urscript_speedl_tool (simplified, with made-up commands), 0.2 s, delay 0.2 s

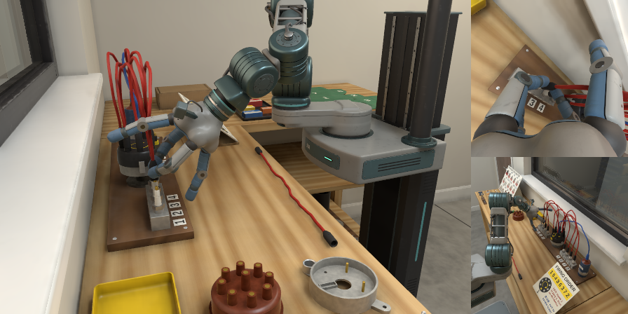R -161 297 724, -73 68 -5, -18 -12 98, 9, tips 0 -13 157, 99 0 155, 0 15 157, -97 0 156. Base. Camera 1283, -1 36 93, 100 2 0

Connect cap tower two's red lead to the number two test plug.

speedl(in_tool([-0.012, -0.002, 0.010, 0.00, 0.00, 0.00]), a=5)
rq_move(255)
set_thumb([0.000, 0.000, 0.000])
set_index([0.000, 0.000, 0.000])
set_middle([0.000, 0.000, 0.000])
set_ring([0.000, 0.000, 0.000])
set_base([0.000, 0.000, 0.00])
